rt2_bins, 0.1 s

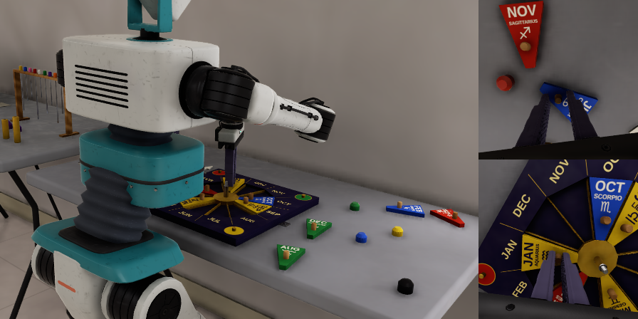R 412 34 48, 4 3 -100, -89 -44 -5, 11. L 559 428 30, 0 0 -100, 59 -81 0, 30. Base. Camera -773 -906 573, 76 58 -29, 62 -79 4

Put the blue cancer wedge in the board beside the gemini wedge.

0 128 128 126 126 132 128 254 128 128 128 128 128 128 255 128 128 128
